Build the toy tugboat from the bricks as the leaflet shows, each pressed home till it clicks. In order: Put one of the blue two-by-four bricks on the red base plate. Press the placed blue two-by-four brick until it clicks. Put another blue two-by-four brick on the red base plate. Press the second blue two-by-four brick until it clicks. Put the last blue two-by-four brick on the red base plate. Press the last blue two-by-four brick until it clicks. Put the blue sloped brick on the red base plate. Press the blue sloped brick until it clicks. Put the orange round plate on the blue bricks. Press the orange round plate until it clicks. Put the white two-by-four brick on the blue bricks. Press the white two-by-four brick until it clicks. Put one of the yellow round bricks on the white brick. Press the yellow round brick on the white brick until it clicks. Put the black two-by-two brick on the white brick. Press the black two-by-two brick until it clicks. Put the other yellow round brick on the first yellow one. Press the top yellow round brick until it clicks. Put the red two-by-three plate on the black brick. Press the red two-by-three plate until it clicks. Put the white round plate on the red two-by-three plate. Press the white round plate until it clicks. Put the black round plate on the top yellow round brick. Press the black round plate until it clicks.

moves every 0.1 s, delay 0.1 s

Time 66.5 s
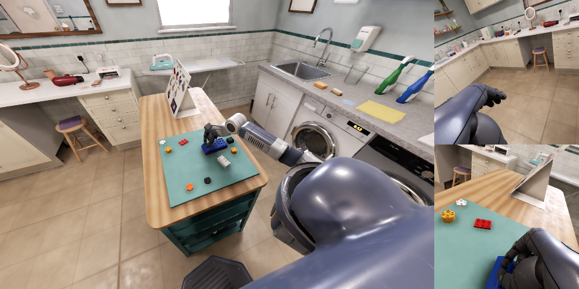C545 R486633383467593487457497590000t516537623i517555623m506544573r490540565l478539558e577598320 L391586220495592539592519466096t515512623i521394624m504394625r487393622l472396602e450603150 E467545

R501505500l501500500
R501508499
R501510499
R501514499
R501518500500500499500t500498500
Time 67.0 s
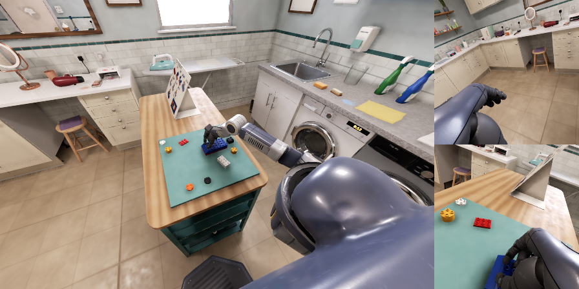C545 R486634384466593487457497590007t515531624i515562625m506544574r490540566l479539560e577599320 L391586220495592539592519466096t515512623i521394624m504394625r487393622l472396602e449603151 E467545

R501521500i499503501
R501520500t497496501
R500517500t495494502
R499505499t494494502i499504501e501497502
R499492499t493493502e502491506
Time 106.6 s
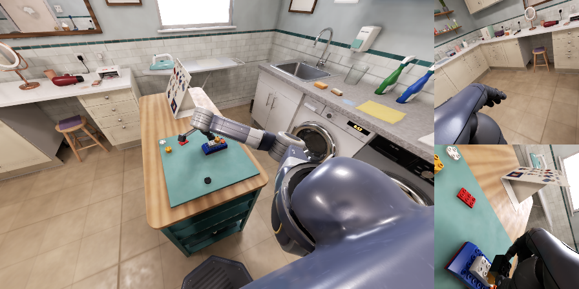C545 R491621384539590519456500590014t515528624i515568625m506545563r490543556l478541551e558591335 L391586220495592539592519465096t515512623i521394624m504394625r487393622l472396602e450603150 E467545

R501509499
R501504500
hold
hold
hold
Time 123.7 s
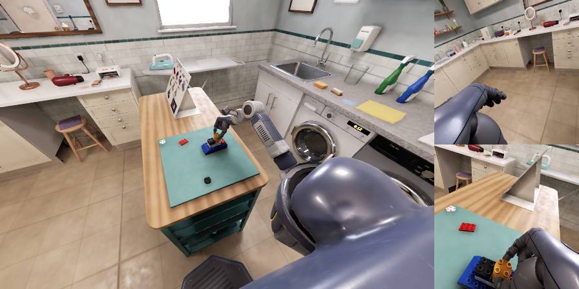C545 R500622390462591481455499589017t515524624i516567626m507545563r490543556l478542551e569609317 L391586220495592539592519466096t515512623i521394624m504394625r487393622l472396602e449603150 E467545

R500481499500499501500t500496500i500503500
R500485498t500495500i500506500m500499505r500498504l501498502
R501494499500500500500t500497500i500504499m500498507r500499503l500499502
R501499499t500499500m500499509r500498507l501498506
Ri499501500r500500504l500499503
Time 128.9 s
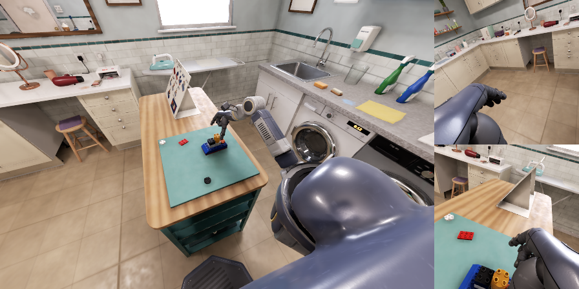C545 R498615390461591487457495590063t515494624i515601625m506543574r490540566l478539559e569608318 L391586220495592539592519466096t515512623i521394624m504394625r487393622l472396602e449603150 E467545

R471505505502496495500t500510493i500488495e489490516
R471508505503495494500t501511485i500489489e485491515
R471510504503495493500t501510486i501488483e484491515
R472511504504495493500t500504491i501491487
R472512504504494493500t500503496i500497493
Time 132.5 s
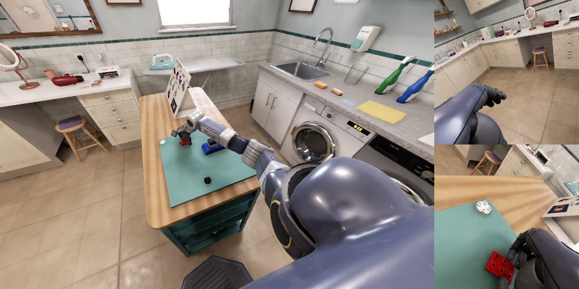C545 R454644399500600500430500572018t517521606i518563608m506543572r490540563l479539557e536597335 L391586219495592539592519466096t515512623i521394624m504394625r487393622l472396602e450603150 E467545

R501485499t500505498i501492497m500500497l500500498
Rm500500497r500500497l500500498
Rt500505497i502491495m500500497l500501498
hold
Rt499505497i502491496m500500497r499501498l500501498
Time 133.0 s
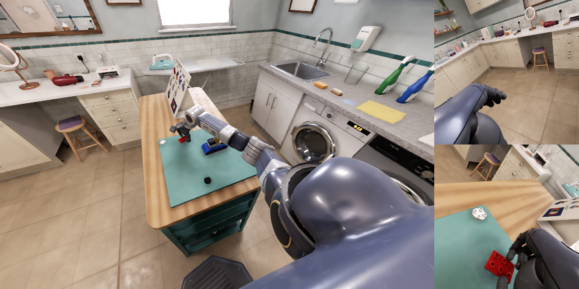C545 R454638399500600500430500572017t518522608i518564609m506543567r491540559l479540554e536595336 L391586219495592539592519466096t515512623i521394624m504394625r487393622l472396602e450603150 E467545

R501499499
R507496497500501500500
R517491494500502500500t498504497m500501499r500501499l500501499
R528484490499504501500
R537479487498508502500e534505494
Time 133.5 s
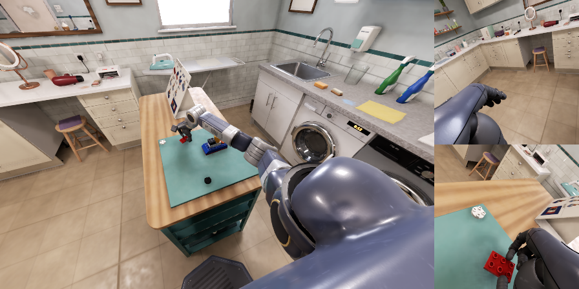C545 R459636398500600500432500573016t517523608i518564609m506544564r490541557l478541552e543597335 L391586219495592539592519465096t515512623i521394624m504394625r487393622l472396602e450603150 E467545

R542476485498510502500i501490495m500501499r500502499
R545475484498510502500
R545477484498509502500
R544482484497509502500
R537491487498508501500e524506486
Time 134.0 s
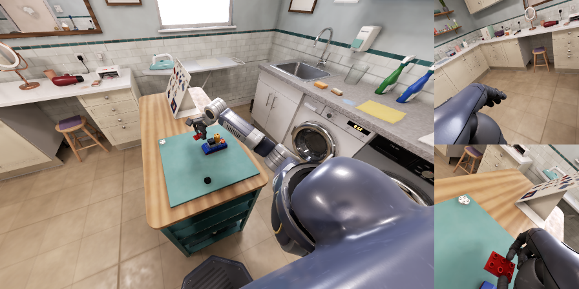C545 R480624390495600498445499583017t517523608i518564609m506545563r490543556l478542551e558600330 L391586219495592539592519466096t515512623i521394624m504394625r487393622l472396602e449603150 E467545

R525504491499505501500e517507487
R514510495499502500500
R505509498
R501505499
hold
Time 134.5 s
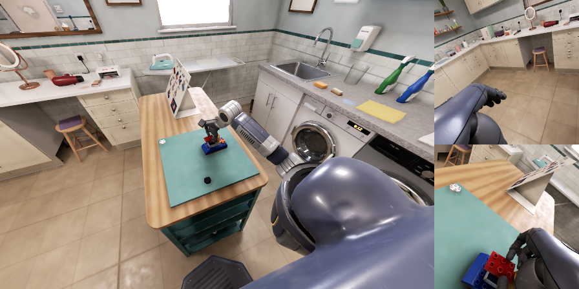C545 R492625386494600496452500588017t517523608i517564609m506545563r490543556l478542551e566604323 L391586220495592539592519466096t515512623i521394624m504394625r487393622l472396602e449603150 E467545

hold
hold
R503500500499502505500
R505502501498503509500
R504503501498502507500
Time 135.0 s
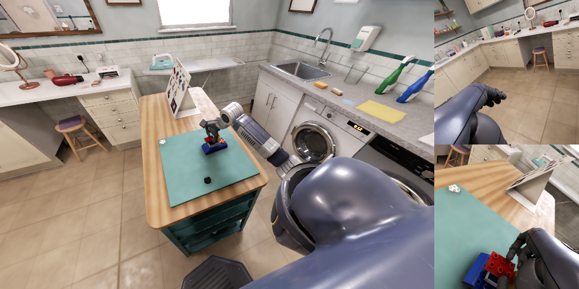C545 R492626386489599495453499588017t517523608i517564609m506545563r490543556l478542551e567605322 L391586220495592539592519465096t515512623i521394624m504394625r487393622l472396602e449603150 E467545

R502504500
hold
R500501499
hold
hold
R500500499t499502499i501495498
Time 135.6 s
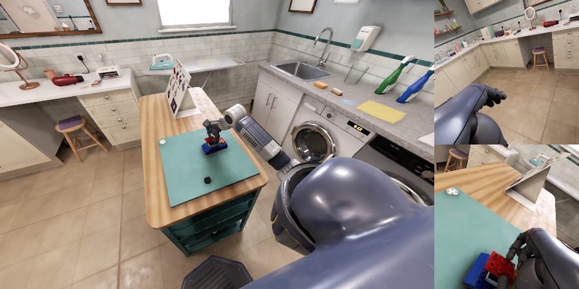C545 R492627387485599494454498589017t517523608i517565609m506545563r490543556l478542551e567608320 L391586220495592539592519466096t515512623i521394624m504394625r487393622l472396602e449603150 E467545

Rt501500500i500499500
R501499499t500498500i500501500
R501497499t500497500i500503500
R501493498t499495500i499505500
R501490496t499497499i499508499m500499503r500499502l500499501
R501492497t500501499i499505499m500498507r500497504l501497503
Rm500498507r500498506l501498506
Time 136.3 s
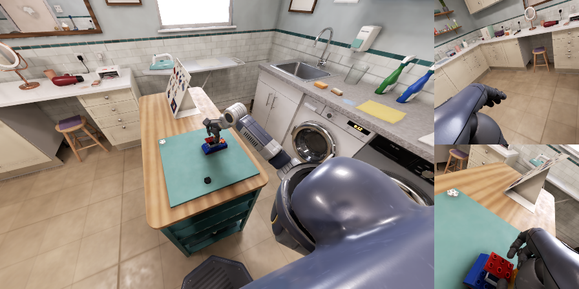C545 R493625386485599494454499589024t516518608i517570609m506545563r490543556l478541552e567607320 L391586220495592539592519465096t515512623i521394624m504394625r487393622l472396602e449603150 E467545

R500499499t500503499m500499507r500499504l500500504
Rm500500505l500500503
Rt500501500r500500502l500500502
Ri500500499m500501502
Rt501508500i501491499r500500504l501500502
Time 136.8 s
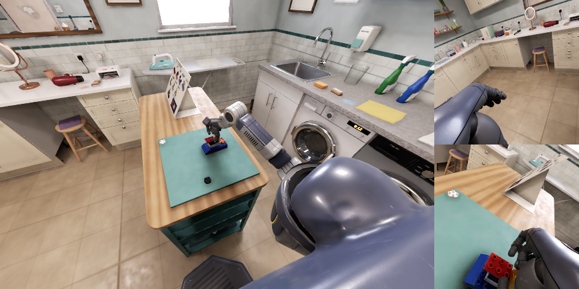C545 R493624386485599494454498589021t516521606i516572608m506543573r490540563l478539558e567607320 L391586220495592539592519466096t515512623i521394624m504394625r487393622l472396602e449603150 E467545

R500500499t501512500i501488500
Ri501488500
R500501499t501507500i501495500
R501501500i500497500
R501501500t500495499i501497499
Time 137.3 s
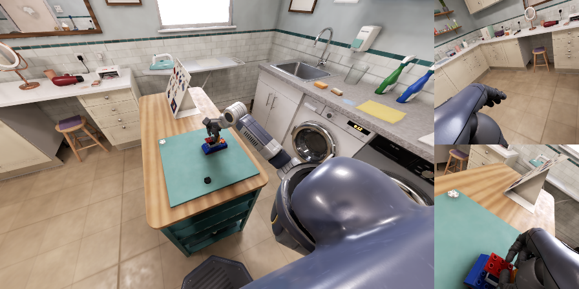C545 R492624386485599494454498589004t517533607i518560608m506544574r490540566l479539559e567607320 L391586220495592539592519465096t515512623i521394624m504394625r487393622l472396602e449603150 E467545

Rt500500497i502491496m500500498r500500498l500500498
R500501499t500501500i500499500m500500501r499500500l500500501
R500503499t500503501i499502501m500500501r500500501l500500501
R500507499t500500501i499502501m500500501r500500501l500500501
R501510499t500501500i500502500
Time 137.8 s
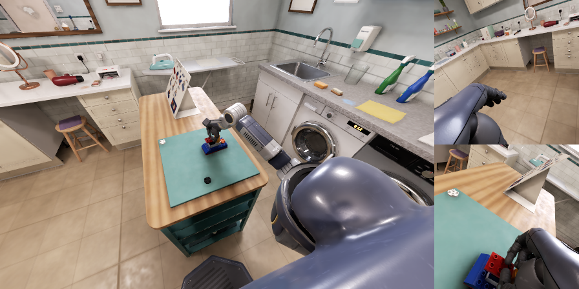C545 R492626386485599494454498589001t518534606i519557607m506544574r490540566l479539560e567607320 L391586220495592539592519466096t515512623i521394624m504394625r487393622l472396602e449603150 E467545

R502513499500499499500i500502501
R502513499i499503502
R501512499i499501502
R500507499t500502500i500498500m500500498r500500498l500500499
R500497499t500505499i501495499m500500497r500500497l501500497
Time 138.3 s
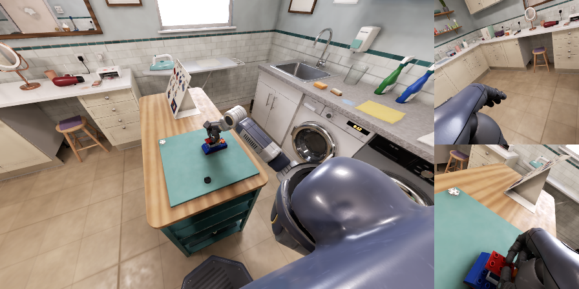C545 R492628387484599496454497588000t518536604i519558605m506544574r490540566l479539560e567609320 L391586220495592539592519466096t515512623i521394624m504394625r487393622l472396602e449603151 E467545

R500487499t500507497i501493498m500500497r500500497e502491507
R500477499t499498502i499503502m500500502r500500502l500500501e503486510
R501479498i499505503m500500502r500500502l500500502
Rr500500502
R500498499m500500501
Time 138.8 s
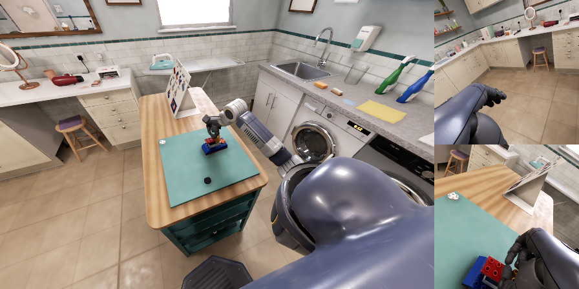C545 R493620386485599494454498589000t517537606i519558607m507544573r490540565l479539559e568604322 L391586220495592539592519465096t515512623i521394624m504394625r487393622l472396602e449603150 E467545

R500500500
R497499500t500494500i499506500
R485498501t499486500i498514500
R471499504500501500500t499484501i498517500
R457503506500502501500
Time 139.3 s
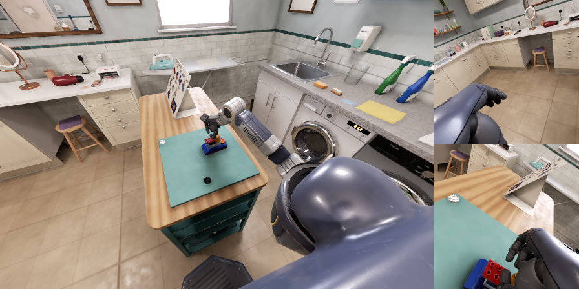C545 R489620386485599494454499589009t517530606i518564608m507544574r490540566l479539559e566604324 L391586220495592539592519465096t515512623i521394624m504394625r487393622l472396602e449603150 E467545

R449507507500503501500t498493500
R446510508499504501500t499497500e463490518
R446511508499504502500t500498500
R446513507500504502500t501499500
R446516508500504502500
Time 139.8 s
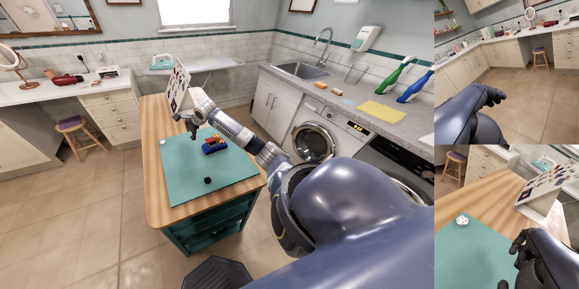C545 R459625391483598493459500591028t515517607i516576608m507544574r490540566l479539559e542598334 L391586220495592539592519465096t515512623i521394624m504394625r487393622l472396602e450603150 E467545

R447518508500504502500
R449519508500503502500
R452520507500503501500
R457520507500503501500
R469519505
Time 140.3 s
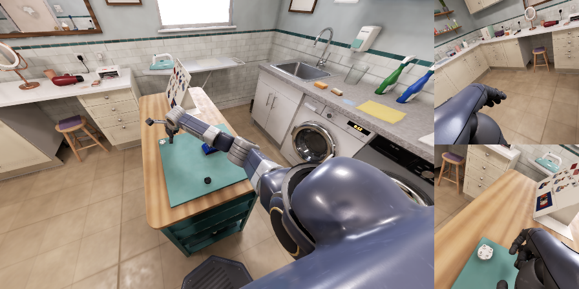C545 R433635395481598492464500593028t516517607i516576608m507544574r490540566l479539559e520593335 L391586219495592539592519466096t515512623i521394624m504394625r487393622l472396602e450603150 E467545

R482515503501501501500
R493507502501501501500
hold
hold
hold
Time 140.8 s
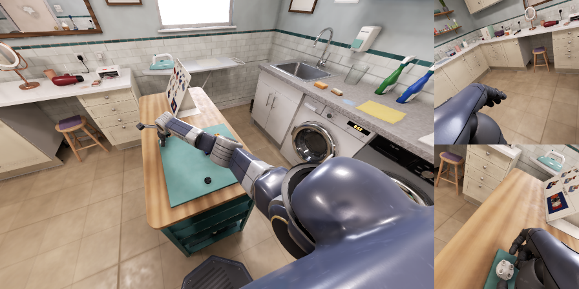C545 R423641397480598493466500594028t516517607i516576608m507544574r490540566l479539559e508590332 L391586219495592539592519466096t515512623i521394624m504394625r487393622l472396602e450603150 E467545

hold
hold
R501500500
hold
hold
R502505498t500501500i500498500
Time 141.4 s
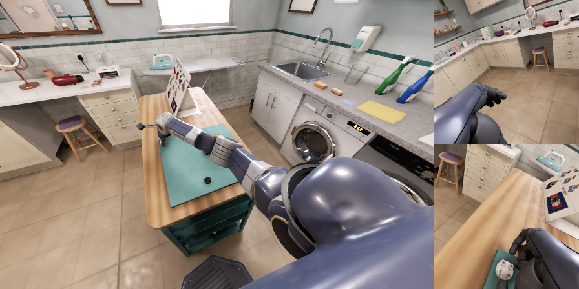C545 R423642397480598493466500594028t516517607i516576608m507544574r490540566l479539559e508590332 L391586219495592539592519466096t515512623i521394624m504394625r487393622l472396602e450603150 E467545

R502510497t500506500i500495500
R502507498
Rt501505499i501495500
Ri501495500
Ri501495500
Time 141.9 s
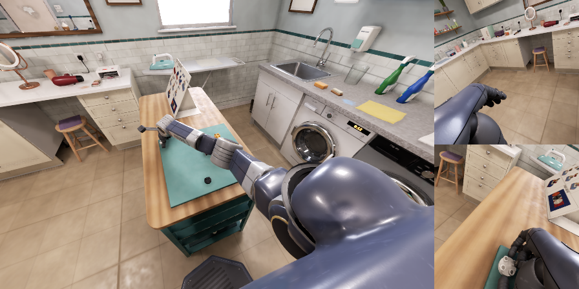C545 R423644397480598493466500594019t517523606i517571608m507544574r490540566l479539559e508591331 L391586219495592539592519466096t515512623i521394624m504394625r487393622l472396602e450603150 E467545

Rt499496500i500495500
Ri500495500
Ri500495500
Ri501495500
Rt500499500i501495500
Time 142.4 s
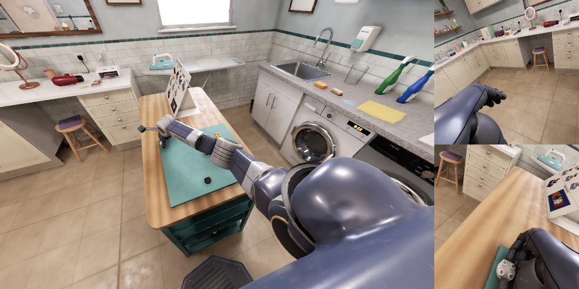C545 R423644397480598493466500594019t516520606i518563608m507544574r490540566l479539559e508591331 L391586219495592539592519466096t515512623i521394624m504394625r487393622l472396602e450603150 E467545

Rt500501500i500499500
R501498499t500504499i500498498m500500499r500500499
R501496499t500506499i500497498m500500497r500500497l500500497
R501487500i501495497e502493504
R501479500m500500497r500500497l501500497
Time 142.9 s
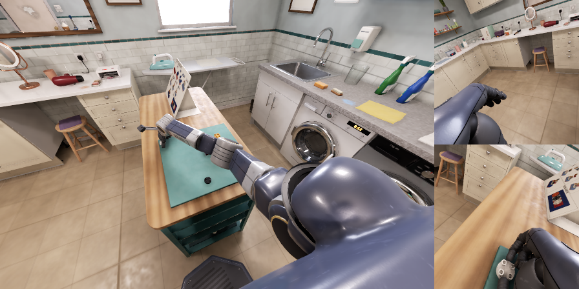C545 R423643397480598493466500594017t516521607i518563608m507544572r490540564l479539558e508591332 L391586219495592539592519466096t515512623i521394624m504394625r487393622l472396602e450603150 E467545

R502484499t500501499i501494498m500500497r500500497l501501498
R501494499m500500497l501501498
Rm500500497r500501498l500501498
Rt499502498m500500497r500501498
R503499499
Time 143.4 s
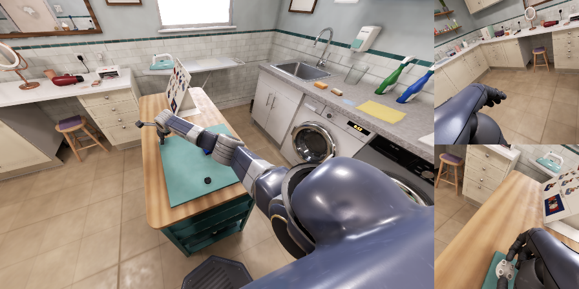C545 R423638397480598493466500594017t517521607i518563609m507544568r490541560l479540554e509589333 L391586219495592539592519466096t515512623i521394624m504394625r487393622l472396602e450603150 E467545

R513493497
R525487496
R537483495500499501500i501494497r499501499
R546482493500498501500t499503499m500501499l500500499
R551483492499497500500t499504498i501493496m500501498r500501498l500501498e549512501
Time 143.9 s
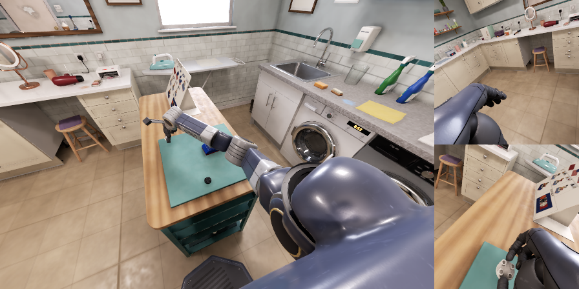C545 R435632395479598493466499594017t517521607i518563609m507544566r490541559l479541554e521593335 L391586219495592539592519465096t515512623i521394624m504394625r487393622l472396602e450603150 E467545

R553484491499497500500t500505498i502492496m500501498r500501498e548511498
R554485491500497501500t500505497i502491495m500500498r500501498e546512493
R554486491t500506497l500500499
R554488491499497500500
R554489491499497500500t499505497
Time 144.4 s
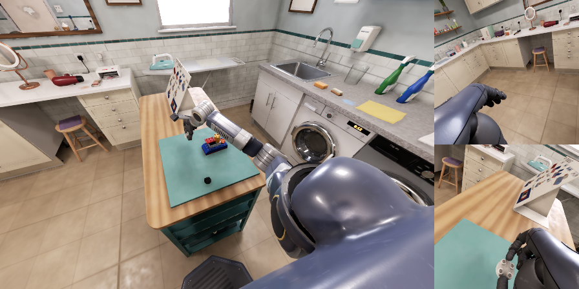C545 R464624390478597493462498592017t517523608i518564609m507545563r490543556l478541551e547601332 L391586219495592539592519465096t515512623i521394624m504394625r487393622l472396602e450603150 E467545

R552492492499497500500
R548496492e532507482
R538501494500498500500
R526505496t498503497i501491496r500501499
R513506497t498502497m500500499
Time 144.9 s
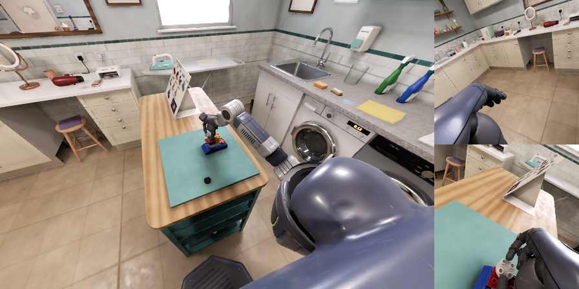C545 R490622387478597492458498591017t517523608i518564609m507545563r490543556l478541551e566607321 L391586220495592539592519466096t515512623i521394624m504394625r487393622l472396602e449603150 E467545

R504506499499500500500t498500498i501494497
Rm500500501r500499501l501500501
R500501499i501493497m500500502r500499502
Rm500500503l501500502
hold
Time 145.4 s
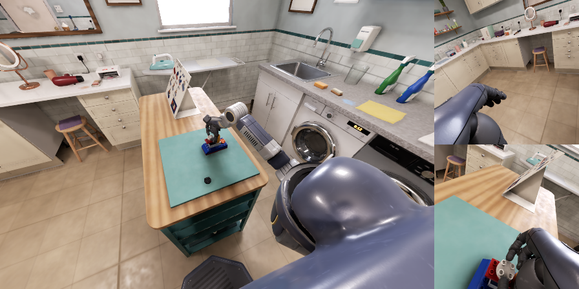C545 R491624386478597491458499591018t516521607i518563608m507545564r490542557l479541552e566608320 L391586220495592539592519465096t515512623i521394624m504394625r487393622l472396602e449603150 E467545

hold
R502500501501502500500
R504501501501504501500
R503503500500503501500
R502505499
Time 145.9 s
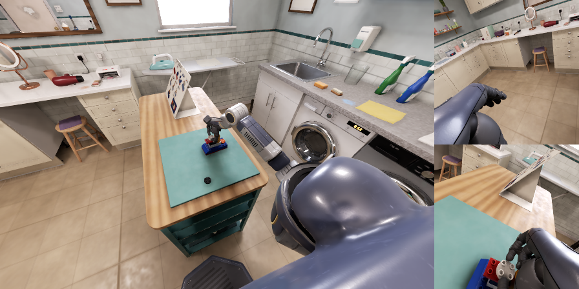C545 R492625387477597492461498592018t516521607i518563609m507545566r490542558l479541553e567609319 L391586220495592539592519466096t515512623i521394624m504394625r487393622l472396602e449603150 E467545

R501504499
hold
Rt500503498
Rt500504498i501493497m500500499l500500499
Rt500503499i501495498
R500500499t500501499i500498499l500500499
Rt500499500i500501500m500500501l500500501
R500499500t500497500i500502500m500500501
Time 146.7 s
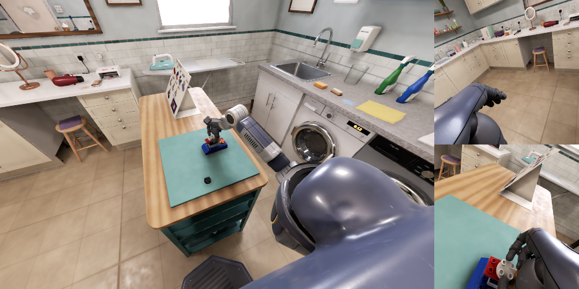C545 R492626387477597492461498592018t516521607i518563609m507545565r490542558l478541552e566610318 L391586220495592539592519466096t515512623i521394624m504394625r487393622l472396602e449603150 E467545

R501497499t499496500i500504500
R502492497t499496500i499505500m500500501r500500501
R503489495t500500499i499507499m500499504r500499504l501498503
R502492496t501503499m500500505r500499504l501499504
Rt502504500m500500506r500500504l500500503
